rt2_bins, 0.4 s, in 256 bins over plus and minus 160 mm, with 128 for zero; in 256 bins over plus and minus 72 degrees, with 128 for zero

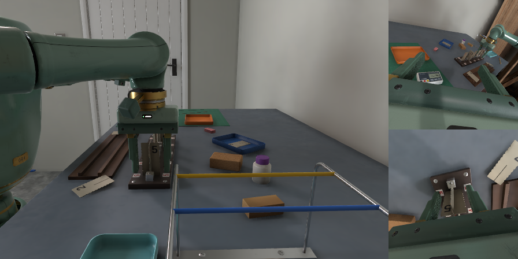R 578 -185 33, 0 -1 -100, -100 -8 0, 52. L 402 358 172, 75 -65 -11, -64 -76 16, 110. Camera 683 -653 237, -4 96 -26, 100 4 0

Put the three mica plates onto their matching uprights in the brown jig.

0 128 128 143 128 128 128 135 128 128 128 128 128 128 0
